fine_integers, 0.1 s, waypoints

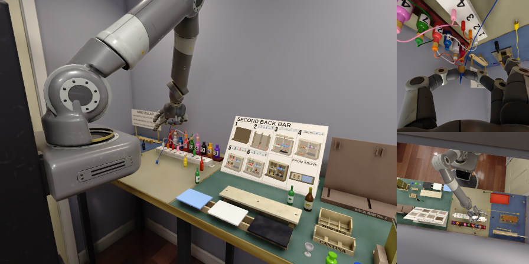R 622 332 1044, 37 58 -73, -82 57 3, 8, tips 0 -19 158, 30 95 176, 0 12 161, -30 95 176. Base. Camera -106 -501 1275, 73 64 -25, 66 -75 1
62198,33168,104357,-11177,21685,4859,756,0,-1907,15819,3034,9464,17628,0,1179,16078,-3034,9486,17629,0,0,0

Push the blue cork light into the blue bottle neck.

68336,33489,100549,-11392,19198,6062,0,0,-405,14907,3034,9348,17676,0,-1305,14366,-3034,9474,17636,-2,1,-7
